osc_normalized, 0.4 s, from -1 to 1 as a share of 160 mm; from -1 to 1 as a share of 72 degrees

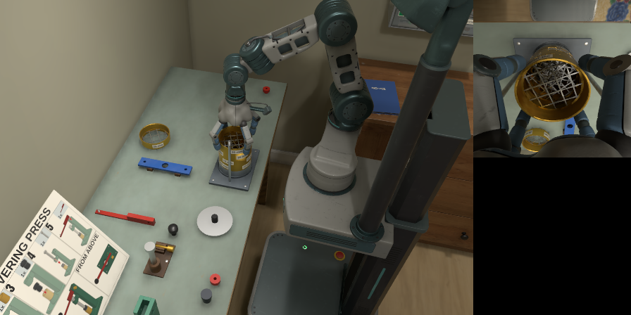R 371 -67 942, 0 0 -100, 68 73 0, 109, tips 0 -63 157, 64 0 158, 0 65 158, -64 0 158. Base. Camera 109 864 1878, 18 -66 -73, -96 -27 0

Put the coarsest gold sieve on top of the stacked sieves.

[0.034, -0.005, 0.395, 0.000, 0.000, 0.000, -0.92, 0.000, -0.133, 0.001, 0.128, 0.000, 0.001, 0.000, 0.117, 0.000, -0.127, 0.000, 0.001, 0.000, 0.000, 0.000]
